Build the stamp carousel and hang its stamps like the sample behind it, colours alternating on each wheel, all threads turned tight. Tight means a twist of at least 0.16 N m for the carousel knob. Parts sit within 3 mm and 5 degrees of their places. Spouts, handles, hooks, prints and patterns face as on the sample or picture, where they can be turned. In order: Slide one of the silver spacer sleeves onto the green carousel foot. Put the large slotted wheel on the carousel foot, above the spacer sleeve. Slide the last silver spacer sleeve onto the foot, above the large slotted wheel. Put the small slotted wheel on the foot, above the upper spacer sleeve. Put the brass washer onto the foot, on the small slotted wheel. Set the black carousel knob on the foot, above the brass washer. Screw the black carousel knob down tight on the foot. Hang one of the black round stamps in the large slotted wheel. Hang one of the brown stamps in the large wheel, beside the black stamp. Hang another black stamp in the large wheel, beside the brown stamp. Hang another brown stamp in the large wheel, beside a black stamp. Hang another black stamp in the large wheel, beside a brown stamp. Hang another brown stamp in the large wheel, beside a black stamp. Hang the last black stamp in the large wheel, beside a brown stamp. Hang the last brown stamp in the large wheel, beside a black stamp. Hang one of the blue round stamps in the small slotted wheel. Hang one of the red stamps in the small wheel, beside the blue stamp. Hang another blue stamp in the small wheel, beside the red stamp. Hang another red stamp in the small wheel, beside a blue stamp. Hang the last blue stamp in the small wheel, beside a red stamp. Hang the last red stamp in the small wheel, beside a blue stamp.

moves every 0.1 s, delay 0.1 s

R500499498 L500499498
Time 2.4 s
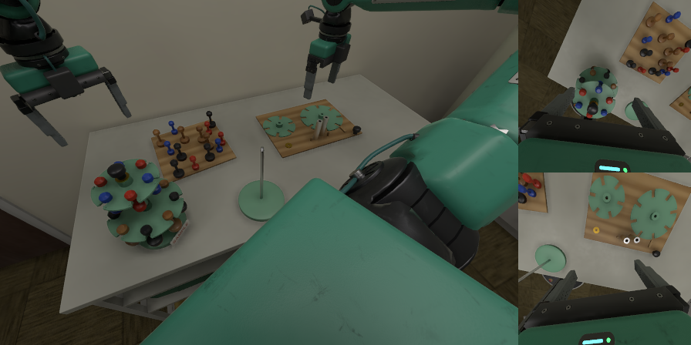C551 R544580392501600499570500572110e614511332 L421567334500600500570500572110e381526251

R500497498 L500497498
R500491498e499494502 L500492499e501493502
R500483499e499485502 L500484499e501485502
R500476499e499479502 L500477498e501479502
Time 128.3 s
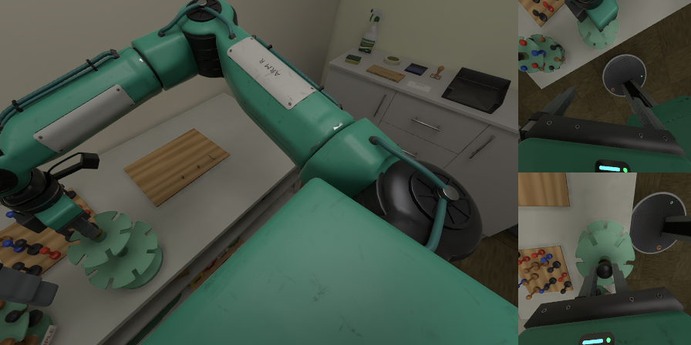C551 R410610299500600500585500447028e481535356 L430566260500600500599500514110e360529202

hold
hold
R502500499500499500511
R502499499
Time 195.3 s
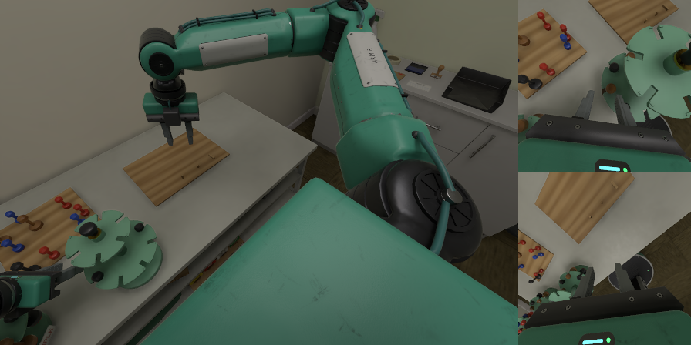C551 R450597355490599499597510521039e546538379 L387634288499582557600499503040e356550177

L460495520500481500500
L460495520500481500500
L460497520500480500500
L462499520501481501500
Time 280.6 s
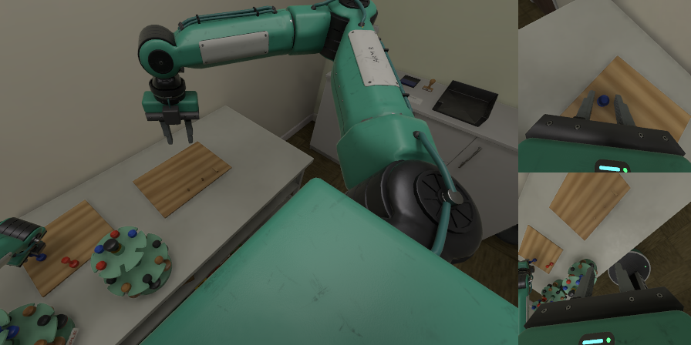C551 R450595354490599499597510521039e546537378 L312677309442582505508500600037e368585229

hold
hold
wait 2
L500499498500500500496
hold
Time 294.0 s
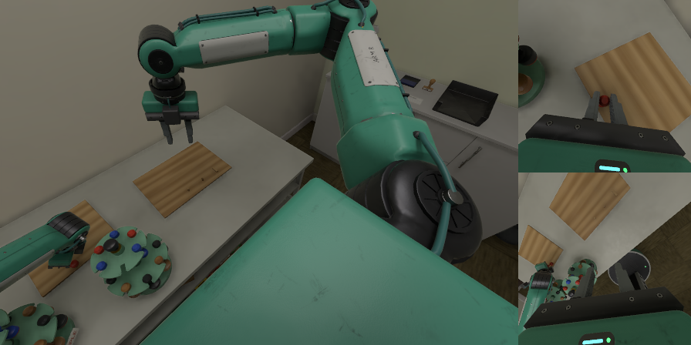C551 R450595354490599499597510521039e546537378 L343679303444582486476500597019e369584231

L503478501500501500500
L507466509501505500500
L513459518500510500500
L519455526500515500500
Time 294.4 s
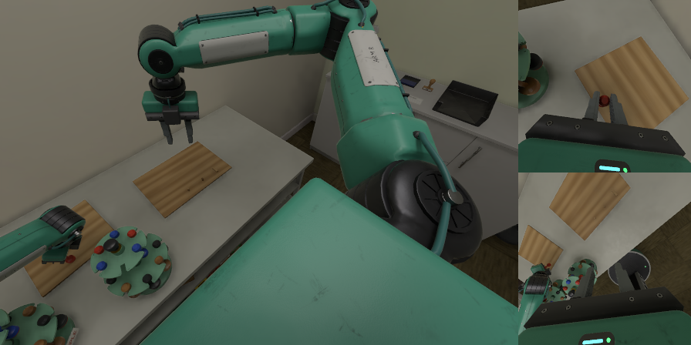C551 R450595354490599499597510521039e546537378 L345669306443582490481499598019e367579230

L523455529500517500500
L527455526500518500500
L530456520500519500500
L535458510500520500500
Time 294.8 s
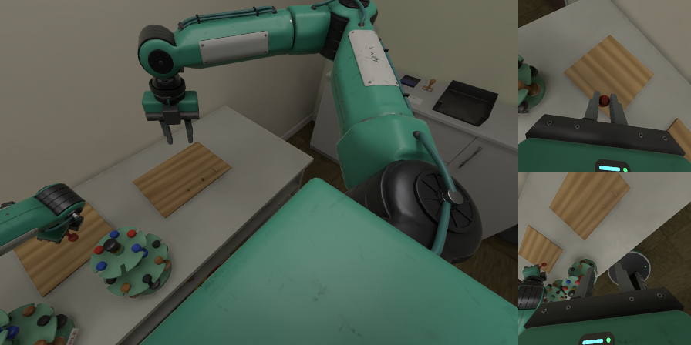C551 R450595354490599499597510521039e546537378 L355650317442582504506500600019e365568232

L539459501500520500500
L542462492500519500500
L543465485500518500500
L544468482500517500500e495477487
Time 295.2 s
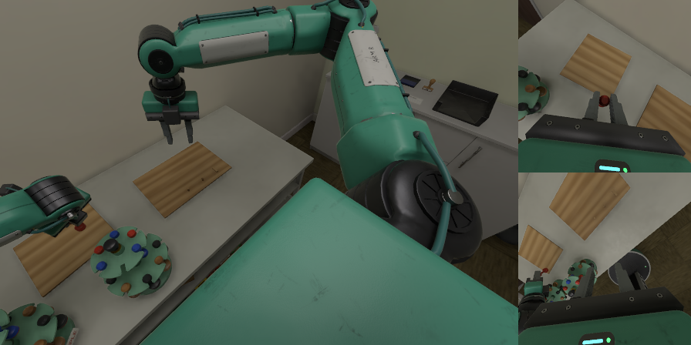C551 R450595354490599499597510521039e546537378 L371634318445581520534499594019e363557228

L545469480499517500500
L545470479499518499500
L545470479500518499500
L546469479500517500500
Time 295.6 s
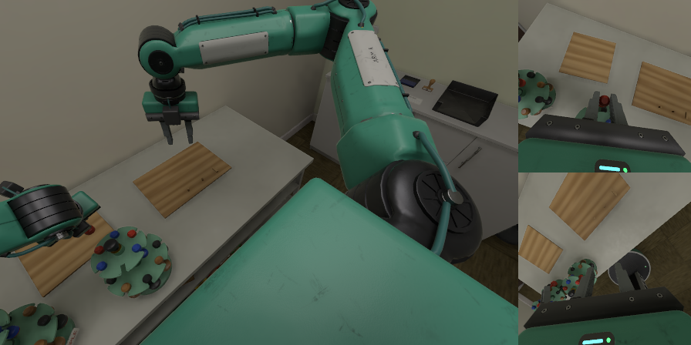C551 R450596354490599499597510521039e546537378 L390621310453582533557500582019e361548223

L546470478500517500500
L544474479499517500500
L541479479499516500500
L536489479500514500500
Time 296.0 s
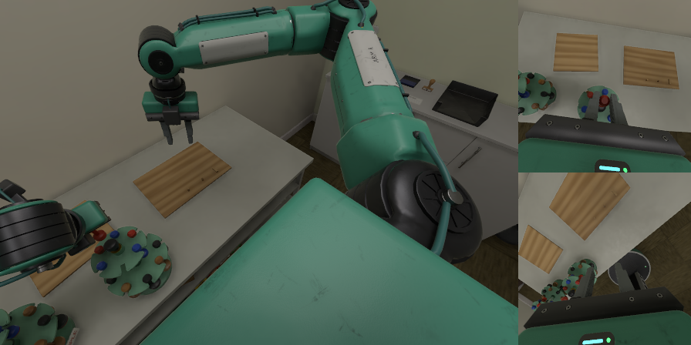C551 R450596354490599499597510521039e546537378 L409609301462581544575500566019e361540220

L530502477500514499500e499499495
L523520474500516499500
L517534471500517500500
L512543469500517500500
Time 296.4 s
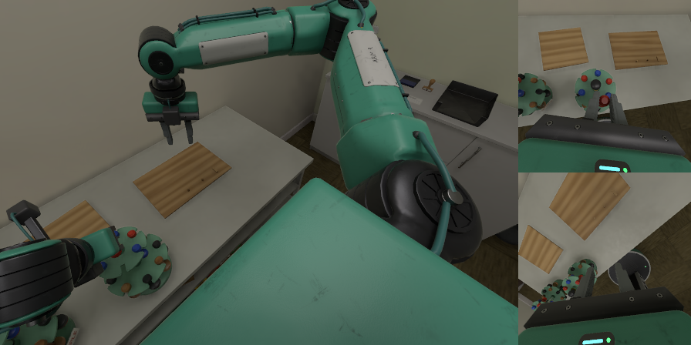C551 R450596354490599499597510521039e545537378 L420613292473582551588500547019e360540217

L508544471500517500500
L506540476500515500500
L504534482500512500500
L500526492500509500500
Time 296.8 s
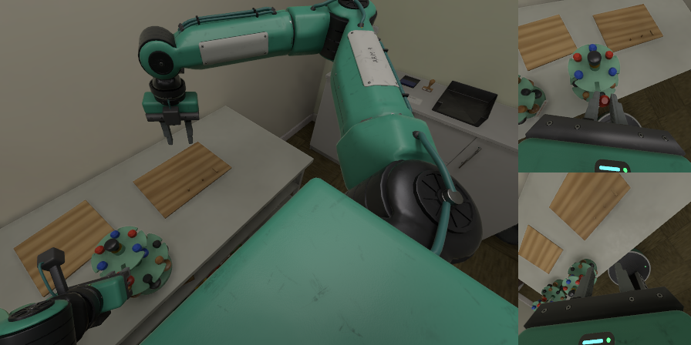C551 R450596355490599499597510521039e546537378 L424631281485581556597500526019e357553208

L496518500499506500500
L495509506e500499500
L494504508e501496504
Le500495503
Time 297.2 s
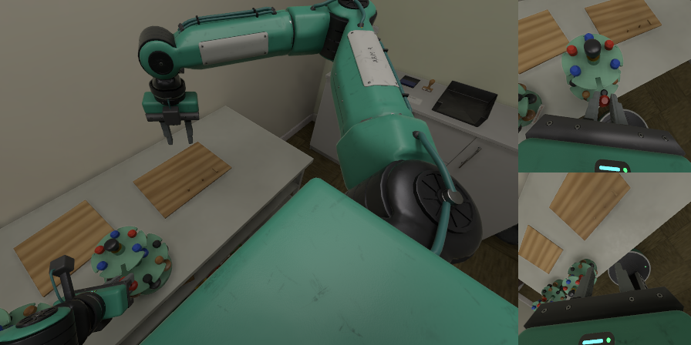C551 R450596355490599499597510521039e546537378 L422637282489582556598500519019e356557204

hold
hold
L501499499
hold
hold
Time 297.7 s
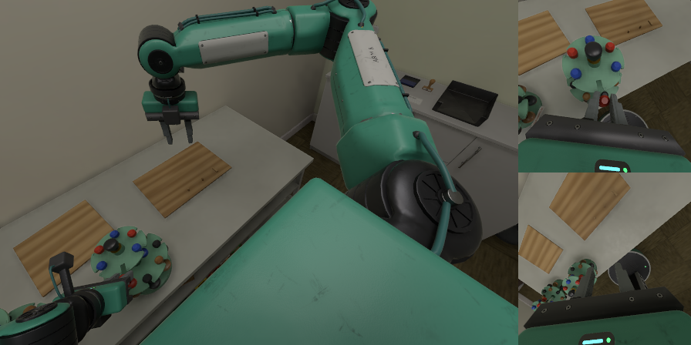C551 R450595355490599499597510521039e546537378 L421637283489582556598500519019e356556205

L497500505
L493500511
L491500514
L491500514
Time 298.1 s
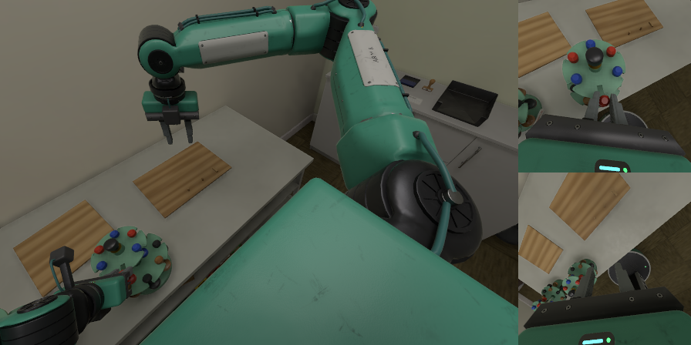C551 R450595355490599499597510521039e546537378 L420637285489582556598500519019e356555205

L493500513501499500500
L495499510501497500500
L501499507500492500500
L505499506500487500500
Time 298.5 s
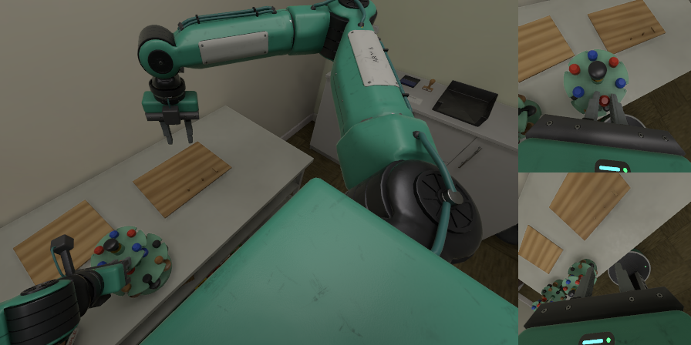C551 R450595355490599499597510521039e546537378 L417638291487582556598500522019e357555207

L507500505500483500500
L505500505500482500500
L505500504500483500500
L504500504501484500500
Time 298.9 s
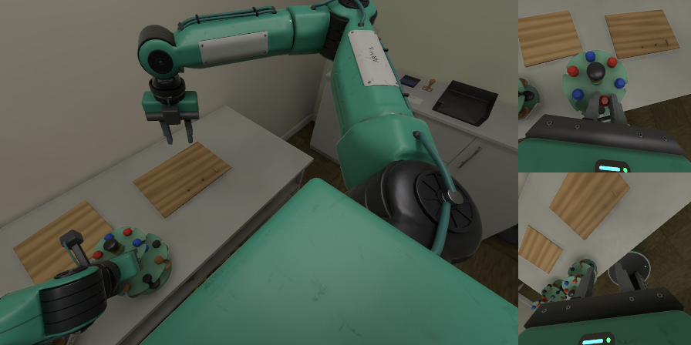C551 R450595354490599499597510521039e546537378 L418638294474582551589500545019e359560217

L502502502501488500500
L501502501500493500500
L501501500500497500500
L501499499500499500515
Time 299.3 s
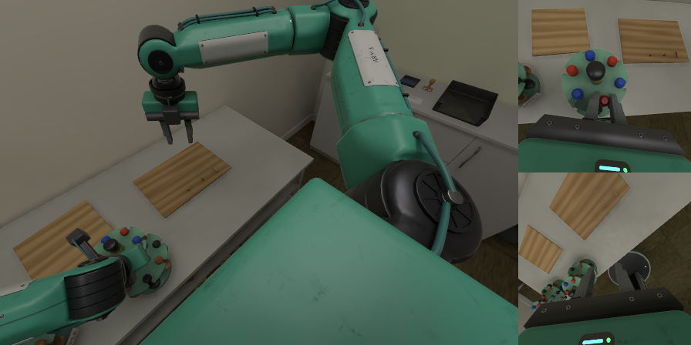C551 R450595354490599499597510521039e546537378 L419639295467582547582500558019e361564224

L500499499
hold
hold
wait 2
L503493495
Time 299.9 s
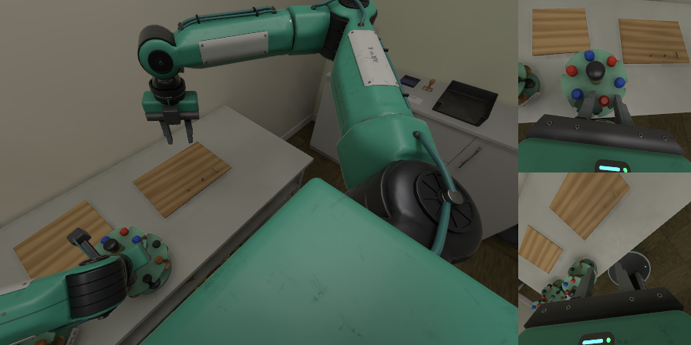C551 R450595354490599499597510521039e546537378 L419639295467582547581500558034e362564225

L507485490
L512476482
L517472476500500500540
L521471470500500500540e502485505
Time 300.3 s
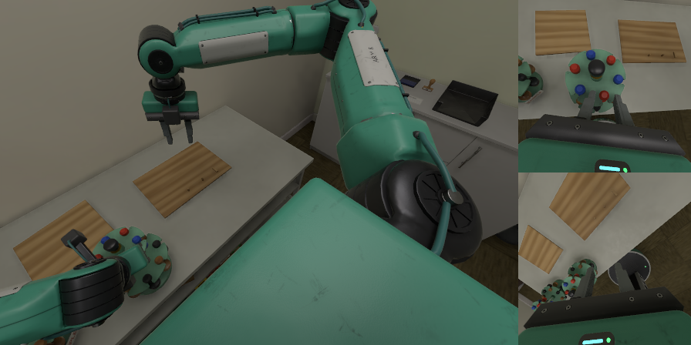C551 R450596354490599499597510521039e546537378 L422633292467582547581500558034e361562224

L521475471500500500540
L513485482500499500523
hold
hold
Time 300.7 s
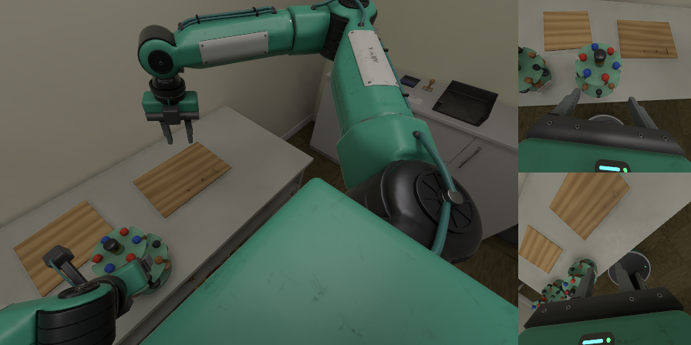C551 R450595355490599499597510521039e545537378 L429623282467582547581500558089e362557227

hold
hold
hold
hold
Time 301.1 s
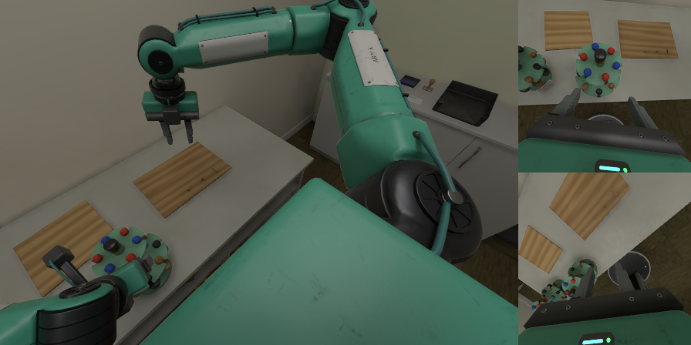C551 R450596354490599499597510521039e546537378 L429623282467582547581500559089e362557227

hold
hold
hold
hold
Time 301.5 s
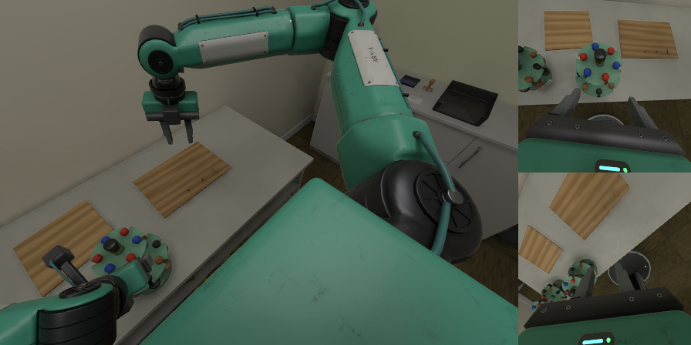C551 R450596355490599499597510521039e546537378 L429623282467582547581500559089e362557227

hold
hold
hold
hold
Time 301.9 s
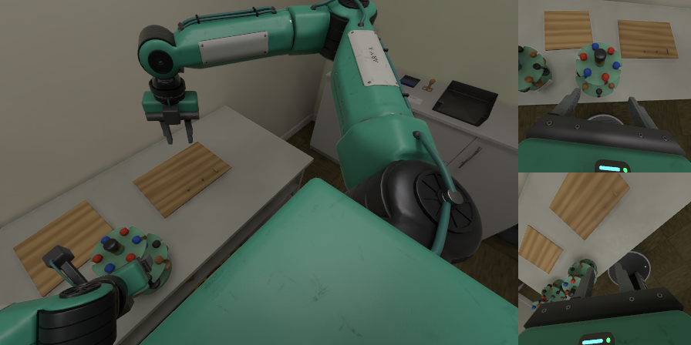C551 R450596355490599499597510521039e546537378 L429623282467582547581500559089e362557227

done
